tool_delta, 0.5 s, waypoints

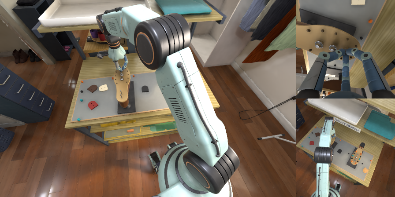R -170 466 525, 0 100 1, 10 -1 99, 4, tips 0 -10 146, 9 5 146, -9 6 146. Base. Camera 661, 0 84 54, 100 0 0

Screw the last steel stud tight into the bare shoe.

R500500501500500637496t500507497i489496494m507493495 B500500500
